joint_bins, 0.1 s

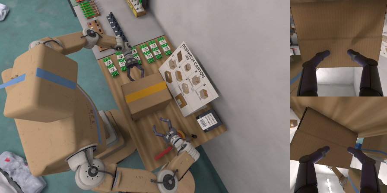R joints 65 41 -88 59 -57 51 -96, 403 -198 121, -13 86 -49, -92 -29 -26, 46, tips 0 -31 146, 0 31 146. L joints 60 28 -99 43 -15 74 -50, 437 127 133, -10 -98 -17, 99 -10 0, 45, tips 0 31 146, 0 -30 147. Torso joints 535. Base. Camera 197 -317 1133, 20 29 -94, 87 -49 4

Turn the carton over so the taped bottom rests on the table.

105 129 155 135 137 124 149 92 128 128 128 128 128 128 128 128 128 128 128 128 128 90 128 128 128 128 128 128 128 128 128 128
